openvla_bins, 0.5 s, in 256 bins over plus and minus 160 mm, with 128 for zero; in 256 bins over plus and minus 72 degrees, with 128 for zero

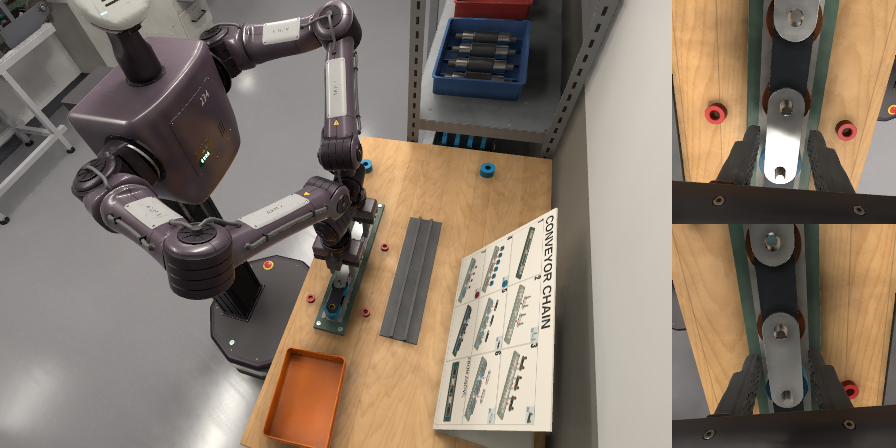R 18 116 1011, 12 59 80, 95 18 -27, 42. L 55 17 1078, 12 59 80, -94 -18 27, 42. Base. Camera 944, -12 -59 -80

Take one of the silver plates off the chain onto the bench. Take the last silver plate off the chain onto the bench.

128 127 128 128 128 128 0 128 128 128 128 128 128 0 128 128 128
